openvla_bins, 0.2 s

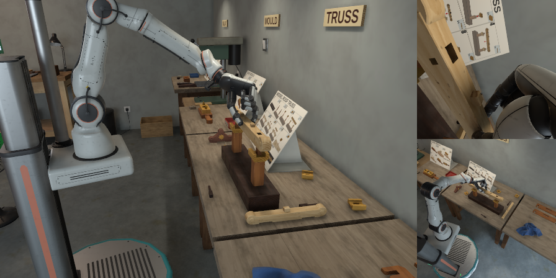R 147 -71 1132, 12 94 -33, 99 -8 13, 12, tips 22 43 176, 23 90 177, 10 64 89, -14 61 79, -31 60 72. Base. Camera 592, -2 -93 -36

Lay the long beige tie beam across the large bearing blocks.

128 134 130 128 128 128 0 128 128 128 128 128 128 128 128 128 128 128 128 128 128 128 128 128 128
